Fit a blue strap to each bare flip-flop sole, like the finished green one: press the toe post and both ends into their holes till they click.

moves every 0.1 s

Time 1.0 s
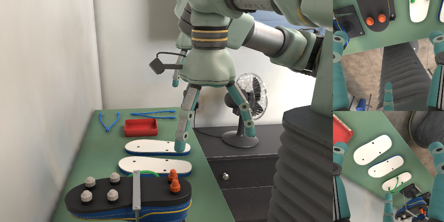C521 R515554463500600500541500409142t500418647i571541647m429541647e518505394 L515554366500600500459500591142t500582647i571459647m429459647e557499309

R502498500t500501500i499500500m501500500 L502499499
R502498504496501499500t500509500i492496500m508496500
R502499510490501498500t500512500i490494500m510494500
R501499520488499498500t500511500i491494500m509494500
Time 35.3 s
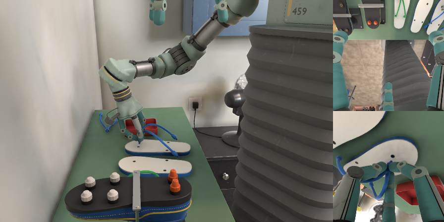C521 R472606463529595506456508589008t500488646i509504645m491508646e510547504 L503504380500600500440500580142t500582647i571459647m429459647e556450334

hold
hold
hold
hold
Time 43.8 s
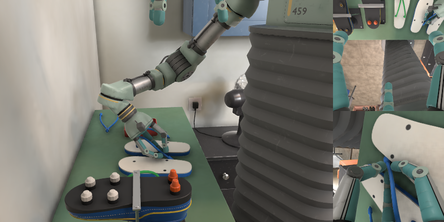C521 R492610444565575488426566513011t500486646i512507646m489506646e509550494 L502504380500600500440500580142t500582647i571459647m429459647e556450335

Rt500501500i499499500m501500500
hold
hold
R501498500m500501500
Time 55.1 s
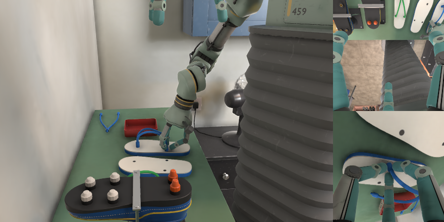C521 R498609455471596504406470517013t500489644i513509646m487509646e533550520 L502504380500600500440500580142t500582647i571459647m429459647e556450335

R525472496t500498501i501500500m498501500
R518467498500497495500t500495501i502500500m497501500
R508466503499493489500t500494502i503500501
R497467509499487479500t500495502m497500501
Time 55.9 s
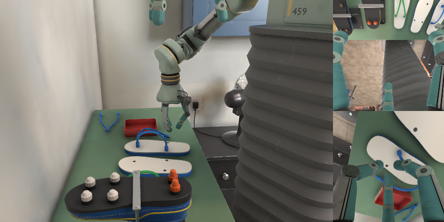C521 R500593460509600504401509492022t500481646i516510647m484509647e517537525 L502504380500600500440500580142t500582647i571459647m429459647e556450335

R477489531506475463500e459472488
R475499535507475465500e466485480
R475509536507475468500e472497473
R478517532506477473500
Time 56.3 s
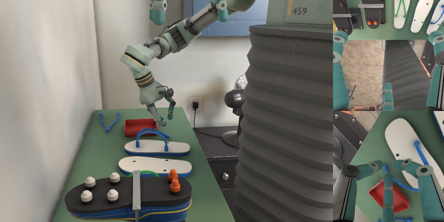C521 R493593471541589518416545470022t500481646i517509646m484509647e506529521 L503504380500600500440500580142t500582647i571459647m429459647e556450334

R482523526505480479500
R487524519503486486500e489510475
R492522513e495510482
R497515508
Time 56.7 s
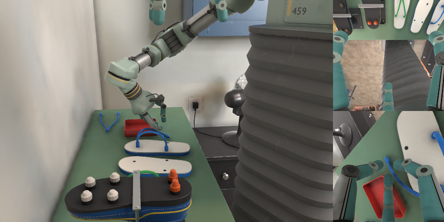C521 R488600477551581528429558460022t500481646i517509646m484509647e502532513 L502504380500600500440500580142t500582647i571459647m429459647e556450334

hold
hold
hold
hold
R499502506502502496500
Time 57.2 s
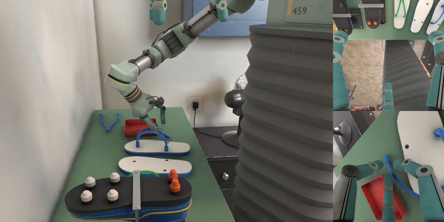C521 R488602478551581529429558460022t500481646i517509646m484509647e502533513 L503504380500600500440500580142t500582647i571459647m429459647e556450334

R497505512504503493500
R498513514505504491500
R500518511505504491500t500503500i498499500m502499500e493508480
R502521506t500503499i496498498m504498498e496510481
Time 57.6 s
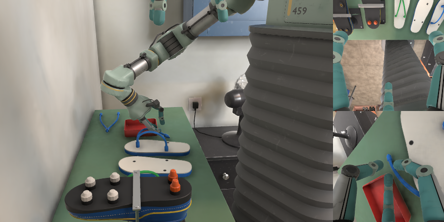C521 R488605481558576530433565465022t500481646i516509646m484509647e501534509 L502504380500600500440500580142t500582647i571459647m429459647e556450334

R503519503t500503500i498499500m503498500
R502513501t500504500i497498500m504498500
Ri498499501
Rt500503500i497498500
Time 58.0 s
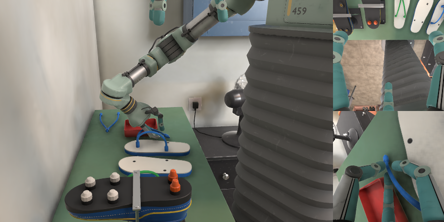C521 R488610482561573530435568467013t500486646i513507646m488507646e501537506 L502504380500600500440500580142t500582647i571459647m429459647e556450334

Rt500502499i497499499m503498499
Rt500505497i493496496m507496496
R501498500500500500500t500501500i499499500m501499500
R501495500501500499500t500503499i496498498m504498498
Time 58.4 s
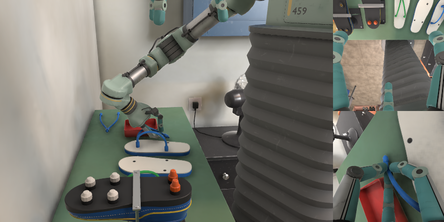C521 R488610482561573530434568467006t500489645i509506645m491505645e501537506 L503504380500600500440500580142t500582647i571459647m429459647e556450334

R501492499503500497500t500506498i493496497m508495496
R500486498505500494500t500507496i491495495m510494494
R499482497507500492500t500507497
R499480496508501491500
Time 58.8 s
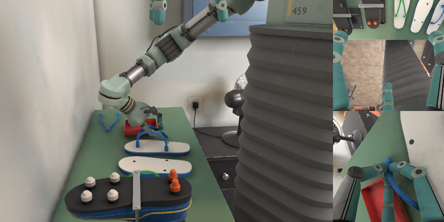C521 R488608482563570533437571469005t500490645i509505645m491505645e498535504 L503504380500600500440500580142t500582647i571459647m429459647e556450334

R500481494507504492500m509495495e480486482
R506486490505513495500e485485492
R512490486502522498500t500506497e492486505
R517494483500529501500i493496496m508495495
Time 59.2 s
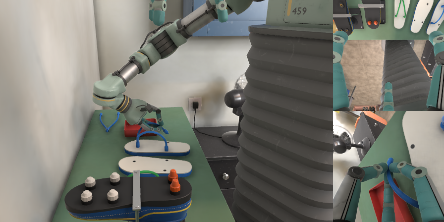C521 R488603480570563533441578478005t500490645i509505645m491506645e494531501 L502504380500600500440500580142t500582647i571459647m429459647e556450334

R518497480498531502500t500505498m508495496
R517498479498531503500i494496497
R514498479498529503500m507495496e513501521
R510498483499524503500
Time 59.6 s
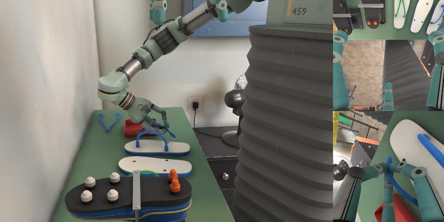C521 R494603473576565506435576499005t500490646i509505645m491506646e496529508 L503504381500600500440500580142t500582647i571459647m429459647e556450334

R508499486499518503500t500504498i495497498m506496497
R507504492499511505500t500503499i497498499m505497498
R507509496498506508500t500502499m504498498
R505512499498503509500i498499499m503498498
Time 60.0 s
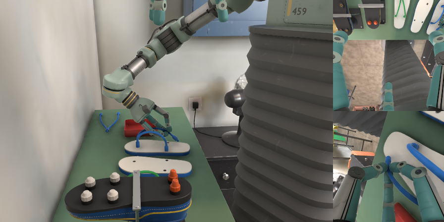C521 R496603469574567494433574508005t500489646i509505646m491506646e499529513 L503504380500600500440500580142t500582647i571459647m429459647e556450334

R502511501498501509500t500502499i499499499m502498498
R501507501t500500499i500500499m501499499
Rt500496500i503502500m497501500
Rt500494501i505503501m495503501
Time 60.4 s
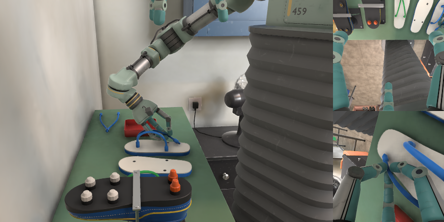C521 R496607469568573492427568508007t500488646i510506645m490506646e502529516 L503504380500600500440500580142t500582647i571459647m429459647e556450334

Rt500494501i505503501m495503501
Rt500497501
Rt500499500
R505500500501500502500
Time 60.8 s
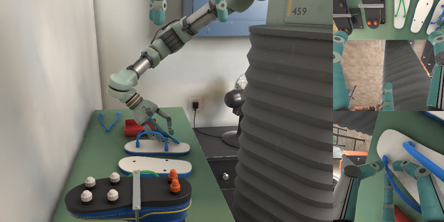C521 R496607469568573492427568508018t500483647i515509646m485509647e502529516 L502504380500600500440500580142t500582647i571459647m429459647e556450334

R510501499501500504500
R513502499501500506500
R515502498501500506500
hold
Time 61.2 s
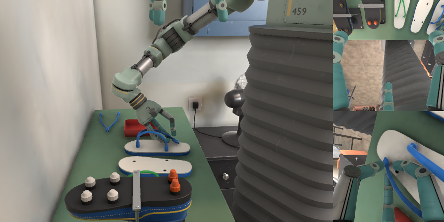C521 R499608469564576492424565508018t500483646i515509646m485509647e503529518 L503504380500600500440500580142t500582647i571459647m429459647e556450334

R507500499
hold
R502499500
hold
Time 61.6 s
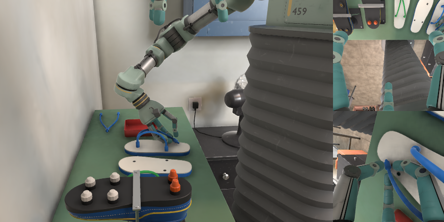C521 R500609469563578493423563509018t500483646i515509646m485509647e504528519 L502504380500600500440500580142t500582647i571459647m429459647e556450334

hold
R505501500500502503500
R507502500501503505500
R510504500501505507500
